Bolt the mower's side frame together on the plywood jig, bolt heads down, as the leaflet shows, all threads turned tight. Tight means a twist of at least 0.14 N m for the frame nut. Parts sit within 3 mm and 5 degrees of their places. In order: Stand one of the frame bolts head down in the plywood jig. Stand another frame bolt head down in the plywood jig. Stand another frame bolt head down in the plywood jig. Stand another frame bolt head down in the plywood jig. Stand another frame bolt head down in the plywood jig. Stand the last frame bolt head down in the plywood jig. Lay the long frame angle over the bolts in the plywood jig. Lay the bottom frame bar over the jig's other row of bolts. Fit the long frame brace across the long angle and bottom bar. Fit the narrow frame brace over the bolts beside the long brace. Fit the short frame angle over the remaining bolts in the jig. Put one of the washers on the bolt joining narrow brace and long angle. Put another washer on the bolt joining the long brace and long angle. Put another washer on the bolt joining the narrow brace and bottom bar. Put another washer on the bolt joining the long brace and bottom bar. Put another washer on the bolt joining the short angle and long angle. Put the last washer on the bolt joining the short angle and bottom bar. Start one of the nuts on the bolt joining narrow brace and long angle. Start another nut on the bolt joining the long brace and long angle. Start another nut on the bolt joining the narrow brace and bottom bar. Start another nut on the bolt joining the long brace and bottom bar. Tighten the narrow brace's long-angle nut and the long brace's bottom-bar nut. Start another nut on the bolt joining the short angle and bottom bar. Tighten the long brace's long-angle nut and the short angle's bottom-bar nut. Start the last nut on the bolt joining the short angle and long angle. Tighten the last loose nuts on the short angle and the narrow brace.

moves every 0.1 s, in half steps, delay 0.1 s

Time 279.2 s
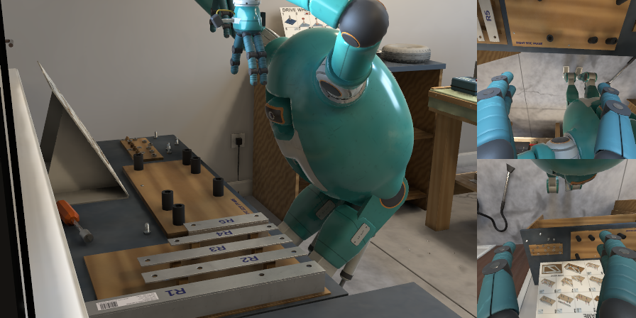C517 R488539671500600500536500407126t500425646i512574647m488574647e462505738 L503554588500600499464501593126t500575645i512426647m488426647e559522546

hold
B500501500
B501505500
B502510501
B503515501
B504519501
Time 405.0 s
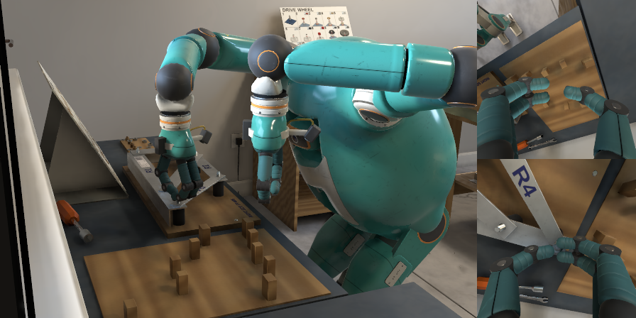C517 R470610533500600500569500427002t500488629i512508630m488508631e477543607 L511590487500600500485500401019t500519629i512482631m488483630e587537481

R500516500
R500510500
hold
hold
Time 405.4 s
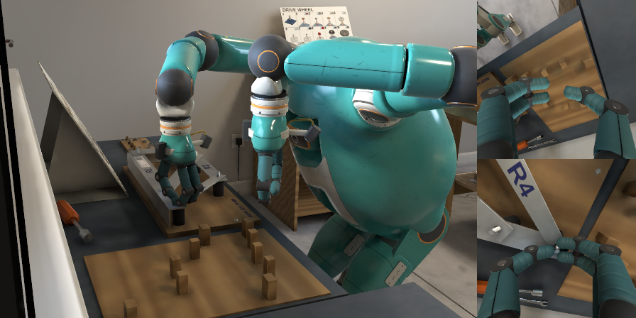C517 R470612533500600500569500427002t500488629i512508630m488508631e476545607 L511590487500600500485500401019t500519629i512482631m488483630e587537481

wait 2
Rt500502499i500499499m500499499
R500500500500502500500t500499500i500503500m500503500
Rt500494500i500508500m500508500
R500500500500500500500t500493500i500509500m500510500
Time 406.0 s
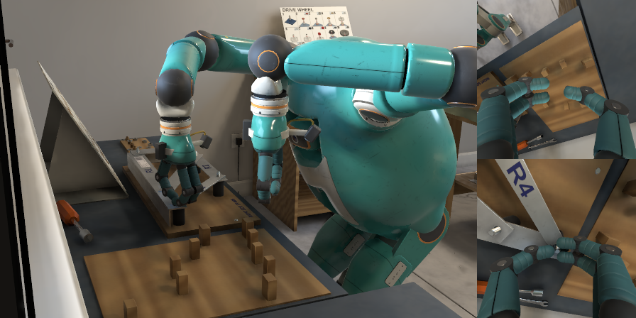C517 R470612533500600500568500427004t500488629i512509630m488509630e476545608 L511590487500600500485500401019t500519629i512482631m488483630e587537481

hold
R500496500
R500478500
R498458507500504500500
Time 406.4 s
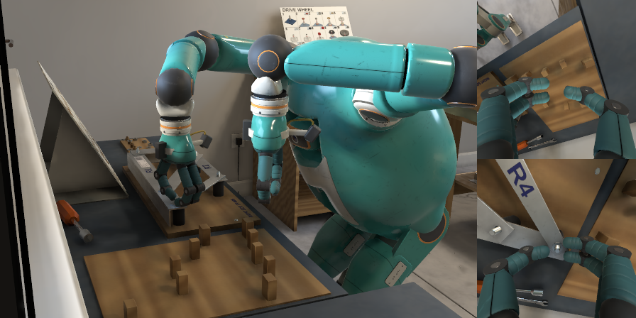C517 R470611533500600500568500427018t500482629i512517630m488517630e476545608 L511590487500600500485500401019t500519629i512482631m488483630e587537481

R488454537500512500500t500500501i500501501e476456540
R476462574500518500500e451448575
R465480602500520500500e438456600
R461494614500522500500e440466614
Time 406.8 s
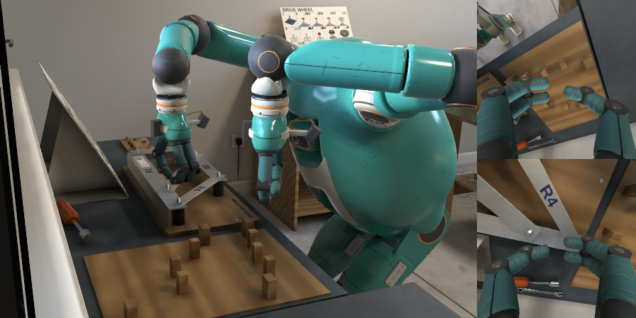C517 R466602544500600500561500421019t500481630i512518631m488518630e471536616 L511591487500600500485500401019t500519629i512482631m488483630e587538481

R460498618500522500500e448472615
R462500618502520499500e460480612
R460500618502520499500e470484611
R460504618501520498500e479488613
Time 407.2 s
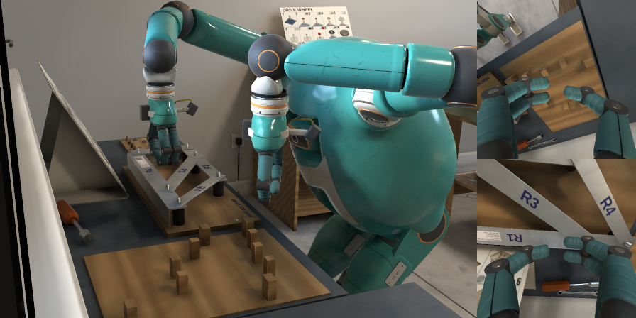C517 R457602570499600500547500412019t500481630i512518631m488518630e459530641 L511590487500600500485500401019t500519629i512482631m488483630e587537481

R460500618500520500500e488490614
R462500618500520500500e496494614
R460500618502522499500e504498612
R460500618502522499500e511502607
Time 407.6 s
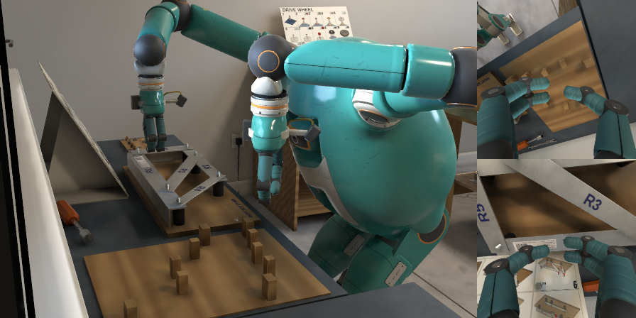C517 R448602596500600499532499405019t500481630i512518631m488518630e456528667 L511590487500600500485500401019t500519629i512482631m488483630e587537481

R460502618502520499500e518506605
R461500616502520499500e525506599
R460500618502520499500
R460500618500520500500
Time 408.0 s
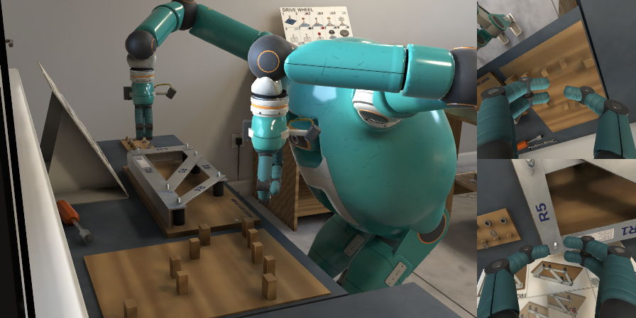C517 R439602622500600500517500401019t500481630i512518631m488518630e460529690 L511590487500600500485500401019t500519629i512482631m488483630e587538481

R462502618500522500500
R462500618502522499500
R460500618502520499500e542512565
R460500618502520499500
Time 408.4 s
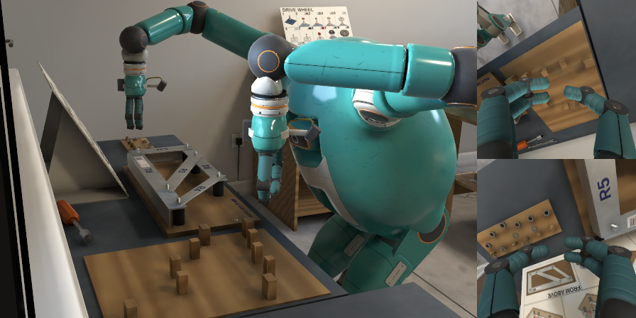C517 R430602649500600500501500400019t500481630i512518631m488518630e468533710 L511590487500600500485500401019t500519629i512482631m488483630e587537481

R461504616500522500500
R462514613500524500500
R468544595502524499500
R476572567502524501500
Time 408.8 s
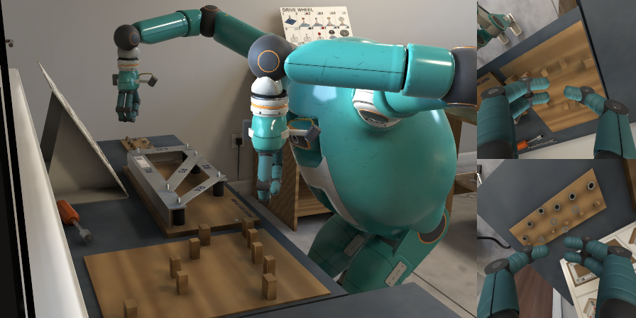C517 R422605673500600499484499401019t500481630i512518631m488518630e477537722 L511590487500600500485500401019t500519629i512482631m488483630e587537481

R485572536501518502500
R495554512500512500500
R500528500
hold
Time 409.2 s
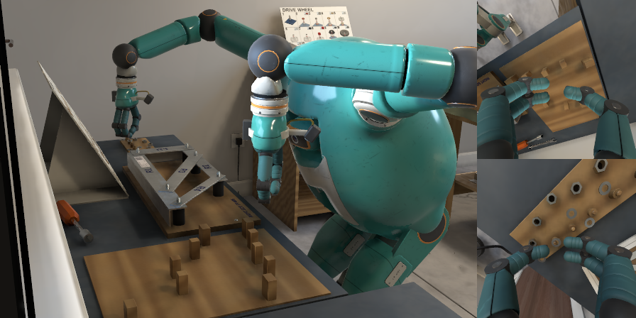C517 R419619681501600500472500404019t500481630i512518631m488518630e477540724 L511590487500600500485500401019t500519629i512482631m488483630e587537481

hold
R500500500
hold
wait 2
R500512500
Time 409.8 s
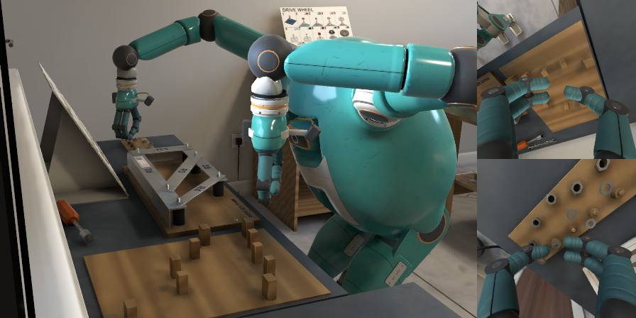C517 R419619680500600500472500404019t500481630i512518631m488518630e477540724 L511590487500600500485500401019t500519629i512482631m488483630e587537481

R501522502t500504500i500495500m500496500
R501516502t500505500m500495500
Rt500505500i500495500
R500500500t500504500i500494500m500495500
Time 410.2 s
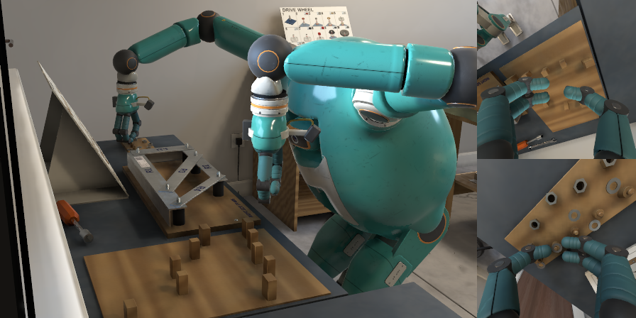C517 R419622681500600500472500404012t500485630i512514631m488515631e477541723 L511590487500600500485500401019t500519629i512482631m488483630e587537481

Rt500503500i500495500m500495500
Rt500498499i500494499m500495500
Ri500494499m500495500
Rt500497500i500495500m500495500
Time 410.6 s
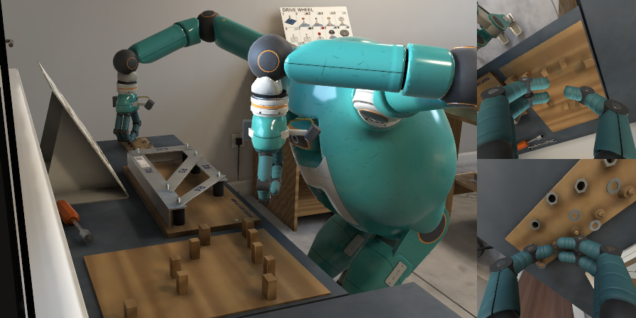C517 R419622681500600500472500404006t500487630i512509631m488510631e477541724 L511590487500600500485500401019t500519629i512482631m488483630e587537481

Rt500501500i500501500m500500499
Rt500504499i500499499m500499499
Rt500505499m500499499
Rt500504498i500498499
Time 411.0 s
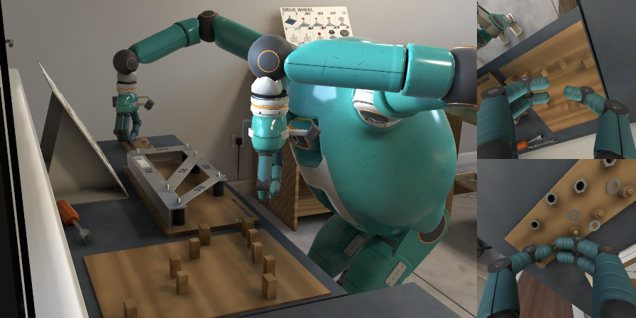C517 R419622681500600500472500404003t500486629i512506630m488507630e477541723 L511590487500600500485500401019t500519629i512482631m488483630e587537481

Rm500498499
Rt500503499
R500492500
R501482496
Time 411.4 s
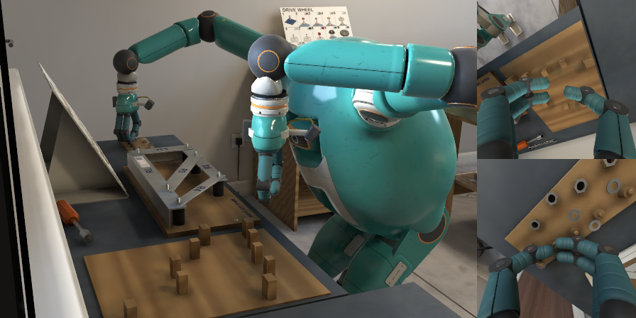C517 R420622681500600500472500404002t500487629i512506630m488507630e477541724 L511590487500600500485500401019t500519629i512482631m488483630e587537481

R506474479
R514472456e495484489
R524472424
R530472397
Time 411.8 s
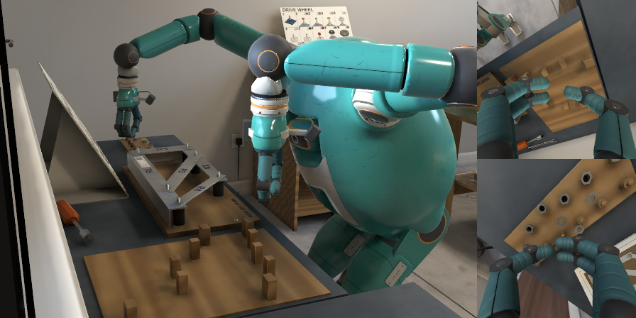C517 R422616674500600500472500404002t500488629i512507631m488507630e477539723 L511590487500600500485500401019t500519629i512482631m488483630e587537481

R535474384
R536474381500502500500
R538472380e459474433
R538472380e462472426
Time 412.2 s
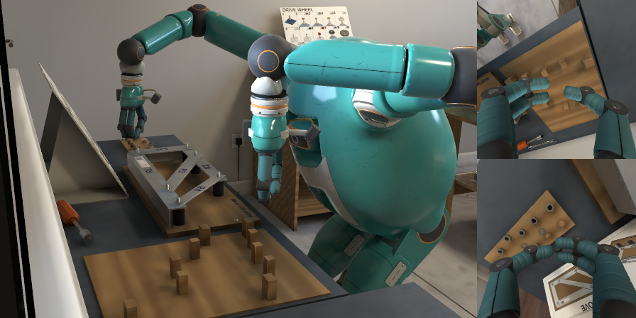C517 R430610649500600500471500404002t500488629i512507631m488507630e469536713 L511590487500600500485500401019t500519629i512482631m488483630e587537481

R536472383e464474419
R536474381e466478412
R535478379e470478405
R538484380e474484399
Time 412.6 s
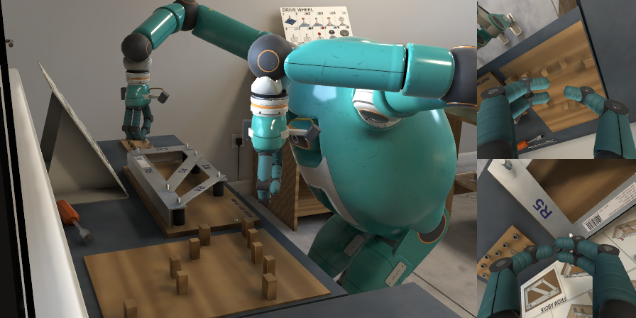C517 R437605626500600500471500404002t500488629i512507631m488507630e461530695 L511590487500600500485500401019t500519629i512482631m488483630e587537481

R537490379e482486395
R537496379e487492391
R537498379e494496387
R538500380500502500500e502500387
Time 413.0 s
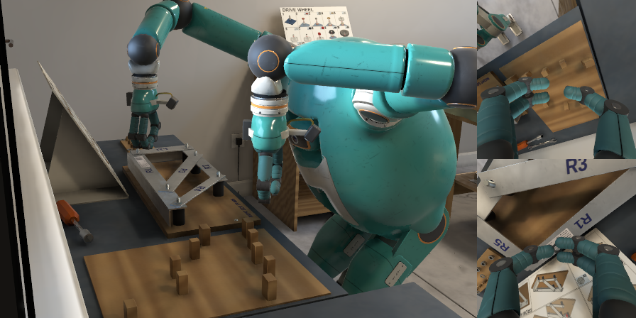C517 R446602596500600500471500404002t500488629i512507631m488507630e457527671 L511590487500600500485500401019t500519629i512482631m488483630e587537481

R538502380e508508387
R536502381e517512389
R538508382e525516388
R536512389498500501500e530522395
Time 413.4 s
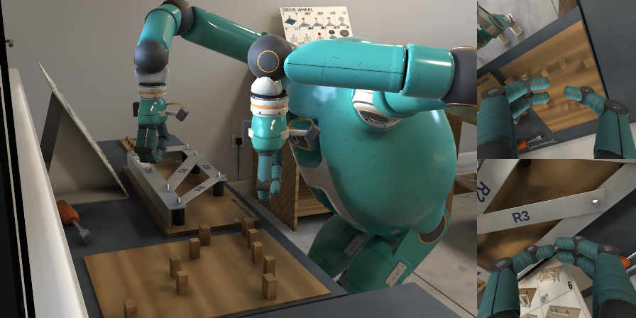C517 R455603570500600501470501405002t500488629i512507631m488507630e459528645 L511591487500600500485500401019t500519629i512482631m488483630e587537481

R527512413e526524419
R517510445e520518446
R509506472
hold
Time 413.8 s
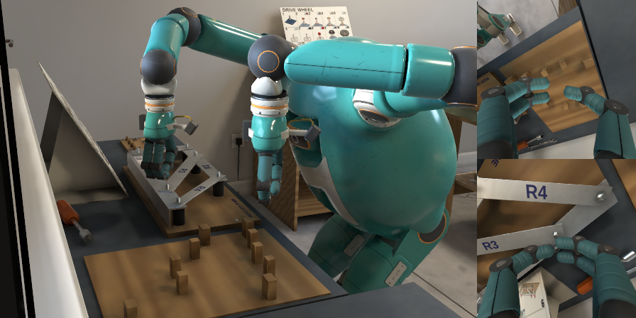C517 R460605553500600501470501405002t500488629i512507631m488507630e465533627 L511590487500600500485500401019t500519629i512482631m488483630e587537481

hold
hold
hold
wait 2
R509508502
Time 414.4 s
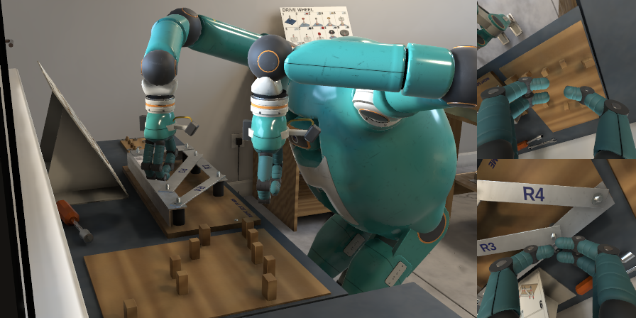C517 R460606553500600500470500405002t500488629i512507631m488507630e465533626 L511590487500600500485500401019t500519629i512482631m488483630e587537481

R516516504
R512518505
R505514503
R500512500
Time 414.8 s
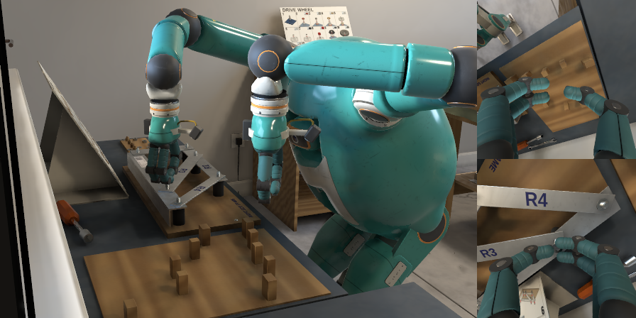C517 R462608553500600500470500405002t500488629i512507631m488507630e465534626 L511590487500600500485500401019t500519629i512482631m488483630e587537481

R500510500
R500512500
R500514500
hold
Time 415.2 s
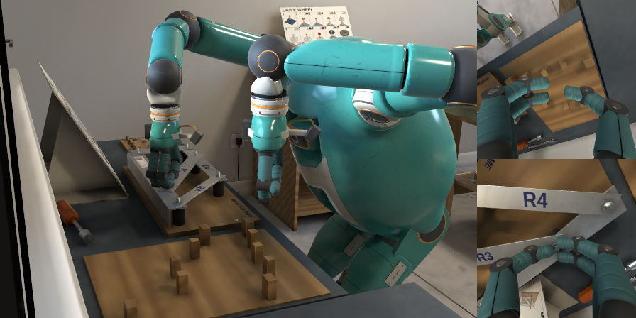C517 R463611553500600500470500405002t500488629i512507631m488507630e464535626 L511590487500600500485500401019t500519629i512482631m488483630e587537481

hold
hold
R500500500
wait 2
R500500500500502500500t500502499i500499499m500499499
Rt500499500i500504500m500503500
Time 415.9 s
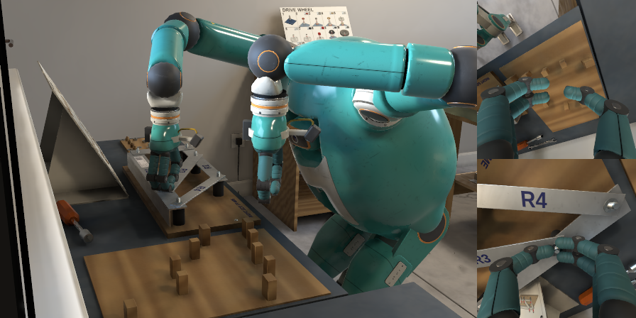C517 R463612553500600500470500405002t500488629i512507631m488507630e464536626 L511590487500600500485500401019t500519629i512482631m488483630e587537481

Rt500495500i500509500m500508500
Rt500493500i500510500m500510500
Ri500509500
R500496500i500505500
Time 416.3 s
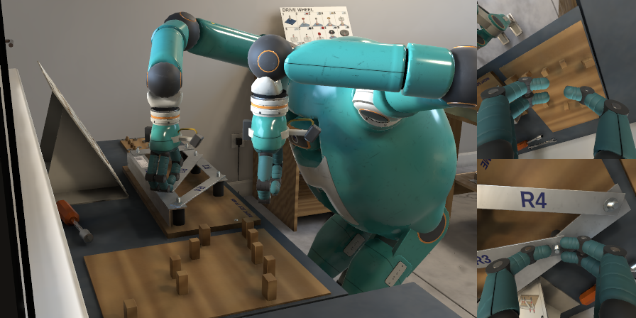C517 R463612553500600500469500405015t500483629i512514630m488515630e464535626 L511590487500600500485500401019t500519629i512482631m488483630e587537481

R499478502i500502500
R497462511500502500500
R483468549500510500500e489466547
R470484588500518500500e475466585
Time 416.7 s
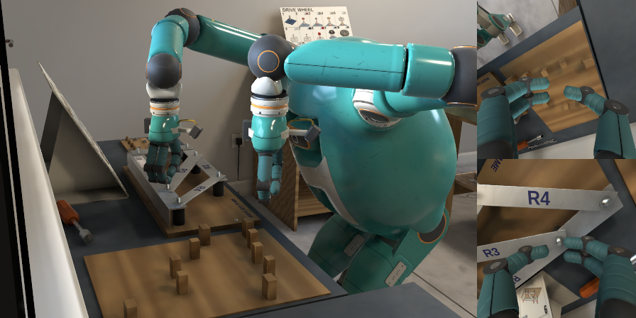C517 R462607555500600500468500405020t500481629i512518631m488518630e464533628 L511590487500600500485500401019t500519629i512482631m488483630e587537481

R459494610500520500500e470474605
R457498617500520500500e475480612
R458500619500520500500e481486612
R460500618502520499500e490490614
